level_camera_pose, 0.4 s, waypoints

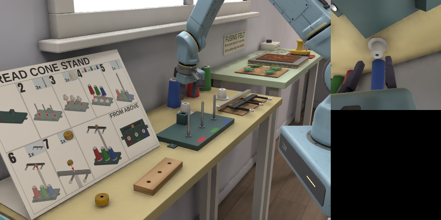R 58 346 1164, -12 98 13, -74 0 -67, 51. Camera 420, 0 32 95, 100 1 0
R515586541488598513426500433051

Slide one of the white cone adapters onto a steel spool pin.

R515592542488598513426500433051
